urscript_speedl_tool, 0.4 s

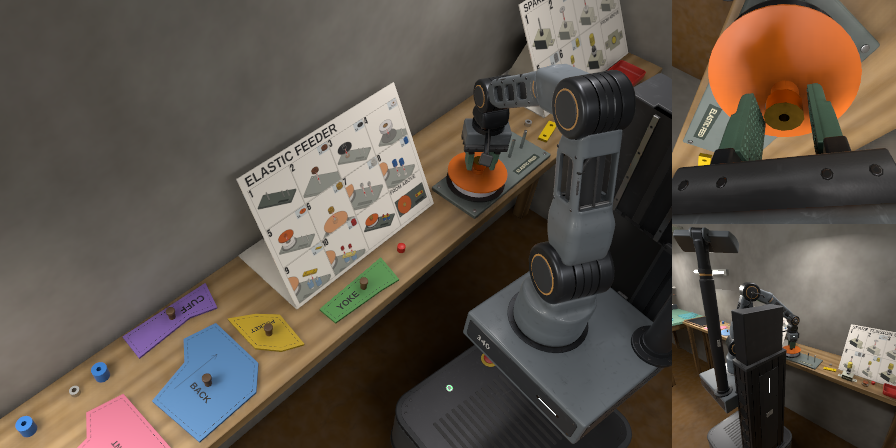R 330 1020 1081, 0 100 -1, -100 0 0, 40. Base. Camera 1906, 0 75 66, 100 0 0

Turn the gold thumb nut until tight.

speedl(in_tool([0.000, 0.000, 0.000, 0.00, 0.00, -0.02]), a=5)
rq_move(254)
set_base([0.000, 0.000, 0.000])
